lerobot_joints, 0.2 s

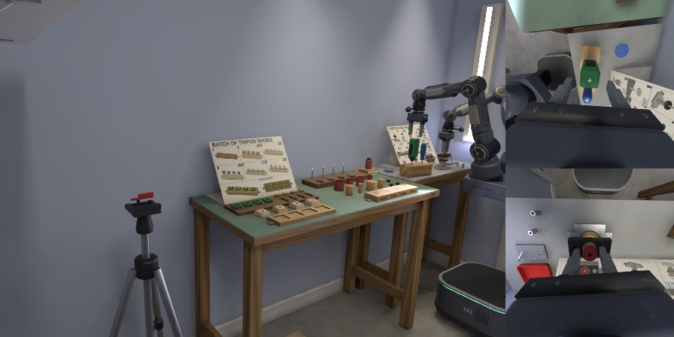R joints -1 33 27 101 -36 64 -140, 438 -91 121, -1 0 -100, -12 99 0, 36. L joints -3 8 -1 93 -21 80 -93, 417 285 254, 0 1 -100, 99 -17 0, 66. Torso joints 516. Base. Camera -902 2296 548, 81 -54 -23, -55 -84 2
{"right_j1.pos": -1.4, "right_j2.pos": 33.2, "right_j3.pos": 26.8, "right_j4.pos": 101.0, "right_j5.pos": -36.5, "right_j6.pos": 63.8, "right_j7.pos": -140.5, "right_grip.pos": 33, "left_j1.pos": -2.9, "left_j2.pos": 8.3, "left_j3.pos": -0.8, "left_j4.pos": 93.1, "left_j5.pos": -20.9, "left_j6.pos": 79.9, "left_j7.pos": -93.5, "left_grip.pos": 60, "t1.pos": 515.6, "forward.pos": 0.0, "left.pos": 0.0, "turn_left.pos": 0.0}

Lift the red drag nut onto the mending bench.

{"right_j1.pos": -4.9, "right_j2.pos": 32.3, "right_j3.pos": 22.3, "right_j4.pos": 101.3, "right_j5.pos": -34.4, "right_j6.pos": 62.5, "right_j7.pos": -121.0, "right_grip.pos": 33, "left_j1.pos": -2.9, "left_j2.pos": 8.3, "left_j3.pos": -0.8, "left_j4.pos": 93.1, "left_j5.pos": -20.9, "left_j6.pos": 79.9, "left_j7.pos": -93.5, "left_grip.pos": 60, "t1.pos": 515.7, "forward.pos": 0.1, "left.pos": -0.1, "turn_left.pos": 0.0}
